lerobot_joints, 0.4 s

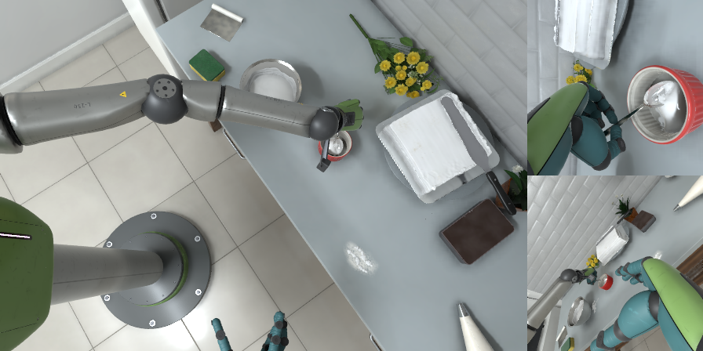R joints 11 27 -1 119 74 -62 63, 502 -122 281, 0 99 -15, 97 -3 -23, 96, tips 15 -12 123, 21 106 124, 4 106 125, -13 107 122, -28 104 102. L joints 73 16 -89 27 46 -51 17, 774 346 57, -9 52 -85, -99 3 13, 0, tips 18 -37 107, 19 -55 107, 7 -44 67, -11 -41 106, -21 -41 54. Camera 549 -17 969, 1 23 -97, 100 -9 -2
{"right_j1.pos": 11.2, "right_j2.pos": 26.6, "right_j3.pos": -0.7, "right_j4.pos": 119.4, "right_j5.pos": 73.8, "right_j6.pos": -61.6, "right_j7.pos": 62.7, "right_grip.pos": 100, "right_thumb_x.pos": 14.9, "right_thumb_y.pos": -12.0, "right_thumb_z.pos": 123.1, "right_index_x.pos": 21.1, "right_index_y.pos": 105.6, "right_index_z.pos": 124.2, "right_middle_x.pos": 3.9, "right_middle_y.pos": 106.3, "right_middle_z.pos": 125.3, "right_ring_x.pos": -12.6, "right_ring_y.pos": 106.7, "right_ring_z.pos": 121.6, "right_little_x.pos": -28.2, "right_little_y.pos": 104.3, "right_little_z.pos": 102.2, "left_j1.pos": 72.6, "left_j2.pos": 16.3, "left_j3.pos": -88.9, "left_j4.pos": 27.3, "left_j5.pos": 45.9, "left_j6.pos": -51.1, "left_j7.pos": 16.7, "left_grip.pos": 0, "left_thumb_x.pos": 17.7, "left_thumb_y.pos": -37.0, "left_thumb_z.pos": 107.1, "left_index_x.pos": 18.8, "left_index_y.pos": -54.5, "left_index_z.pos": 107.1, "left_middle_x.pos": 6.6, "left_middle_y.pos": -44.2, "left_middle_z.pos": 67.0, "left_ring_x.pos": -10.5, "left_ring_y.pos": -41.1, "left_ring_z.pos": 106.1, "left_little_x.pos": -21.1, "left_little_y.pos": -40.7, "left_little_z.pos": 53.6}

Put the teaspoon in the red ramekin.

{"right_j1.pos": 11.2, "right_j2.pos": 26.6, "right_j3.pos": -0.7, "right_j4.pos": 119.4, "right_j5.pos": 73.8, "right_j6.pos": -61.6, "right_j7.pos": 62.7, "right_grip.pos": 100, "right_thumb_x.pos": 14.9, "right_thumb_y.pos": -12.0, "right_thumb_z.pos": 123.1, "right_index_x.pos": 21.1, "right_index_y.pos": 105.6, "right_index_z.pos": 124.2, "right_middle_x.pos": 3.9, "right_middle_y.pos": 106.3, "right_middle_z.pos": 125.3, "right_ring_x.pos": -12.6, "right_ring_y.pos": 106.7, "right_ring_z.pos": 121.6, "right_little_x.pos": -28.2, "right_little_y.pos": 104.3, "right_little_z.pos": 102.2, "left_j1.pos": 72.7, "left_j2.pos": 16.3, "left_j3.pos": -88.9, "left_j4.pos": 27.4, "left_j5.pos": 45.9, "left_j6.pos": -51.1, "left_j7.pos": 16.7, "left_grip.pos": 3, "left_thumb_x.pos": 17.6, "left_thumb_y.pos": -33.3, "left_thumb_z.pos": 107.1, "left_index_x.pos": 17.8, "left_index_y.pos": -59.4, "left_index_z.pos": 107.2, "left_middle_x.pos": 6.6, "left_middle_y.pos": -44.3, "left_middle_z.pos": 68.1, "left_ring_x.pos": -10.5, "left_ring_y.pos": -40.2, "left_ring_z.pos": 101.5, "left_little_x.pos": -21.1, "left_little_y.pos": -40.8, "left_little_z.pos": 54.6}
